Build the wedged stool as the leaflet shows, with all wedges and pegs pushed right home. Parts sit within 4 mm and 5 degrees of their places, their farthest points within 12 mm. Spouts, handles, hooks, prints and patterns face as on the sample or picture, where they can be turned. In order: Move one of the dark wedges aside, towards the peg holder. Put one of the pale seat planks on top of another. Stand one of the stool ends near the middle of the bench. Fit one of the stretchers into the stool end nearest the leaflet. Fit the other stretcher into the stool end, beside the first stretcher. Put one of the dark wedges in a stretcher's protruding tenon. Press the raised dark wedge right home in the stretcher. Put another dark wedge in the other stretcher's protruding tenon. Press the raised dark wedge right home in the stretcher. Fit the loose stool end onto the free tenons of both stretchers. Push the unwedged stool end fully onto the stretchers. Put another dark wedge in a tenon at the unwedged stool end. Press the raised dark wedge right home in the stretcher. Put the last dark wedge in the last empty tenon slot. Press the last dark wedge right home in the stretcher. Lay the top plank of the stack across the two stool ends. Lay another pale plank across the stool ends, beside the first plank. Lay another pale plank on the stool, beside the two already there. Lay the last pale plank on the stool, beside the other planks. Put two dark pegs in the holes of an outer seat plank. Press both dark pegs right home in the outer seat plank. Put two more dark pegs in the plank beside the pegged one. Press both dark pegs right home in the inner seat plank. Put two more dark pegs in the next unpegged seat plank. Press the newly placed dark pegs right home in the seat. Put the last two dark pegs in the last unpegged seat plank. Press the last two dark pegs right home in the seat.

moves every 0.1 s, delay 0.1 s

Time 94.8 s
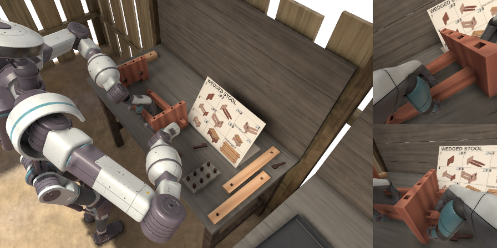C552 R467809473468585541579500561033t522522653i521594655m509555593e477721328 L438814508509599489423500436042t521473653i530411655m505411655e342734585

R504483494
R504483495
R502487496
R502492497
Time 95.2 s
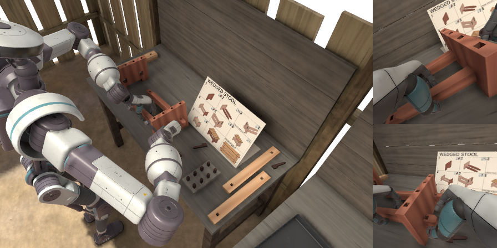C552 R469802471468585542579500561033t522522653i521594655m509555593e475717325 L438814508509599489423500436042t521473653i530411655m505411655e342734585

L500500500
hold
R500500501
hold
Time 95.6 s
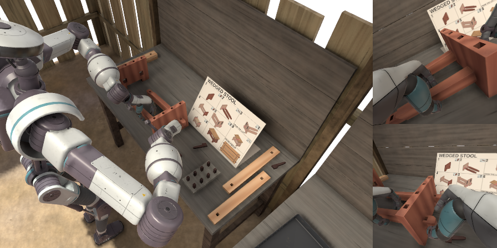C552 R469800470468585541579500561033t522521653i521594655m509555593e475716323 L438814508509599489423500436042t521473653i530411655m505411655e342734585

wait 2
Rt500499500i500502500
Rt499492501i499510501
Rt499479502i499523501
Rt500471500i500528499
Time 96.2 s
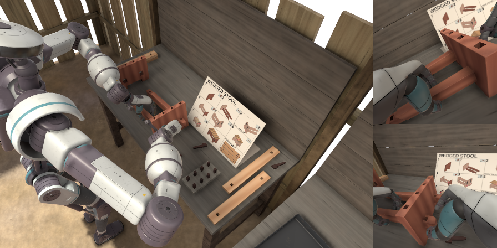C552 R469800470468585541579500561042t521516654i521602656m509555593e475716324 L438814508509599489423500436042t521473653i530411655m505411655e342734585

Rt500475497i501522496
Ri501512497
hold
hold
